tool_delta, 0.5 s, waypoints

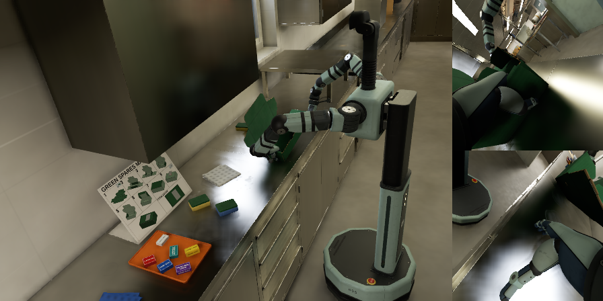R 428 1052 2146, 10 99 13, -62 16 -77, 81, tips 12 -31 89, 18 110 90, 3 110 91, -11 111 88. L 148 1060 1762, 25 93 28, -69 37 -62, 3, tips 14 -31 103, 17 -47 105, 4 -45 104, -11 -43 102. Base. Camera 1975, -7 48 87, 99 14 0

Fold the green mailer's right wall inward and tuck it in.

R500515498500500500500t500500500i500500500m500500500r500500500 L500498502474504499497t503465478i498521489m499509494r501506497 B500500500
